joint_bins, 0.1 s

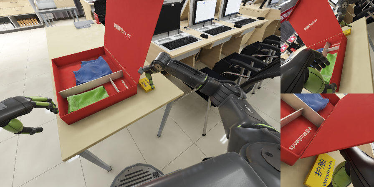R joints 60 42 -58 92 51 -68 29, 587 -195 51, 0 0 -100, 97 26 0, 96, tips 15 -33 111, 21 125 111, 4 126 112, -13 127 108, -30 122 87. L joints 82 96 -68 143 93 -46 10, 341 225 203, 20 -16 -97, -73 63 -26, 50, tips 15 -14 124, 21 -79 126, 4 -79 125, -13 -80 122, -27 -82 109. Torso joints 335. Base. Head -16 49. Camera 96 -21 521, 63 -18 -75, -28 -96 0

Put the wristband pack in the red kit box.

127 128 128 127 127 129 128 255 128 128 128 128 128 128 128 128 128 128 128 128 128 128 128 128 128 128 128 128 128 128 133 128 128 128 128 128 128 128 128 128 128 128 128 128 128 128 128 128 128 128 128 128
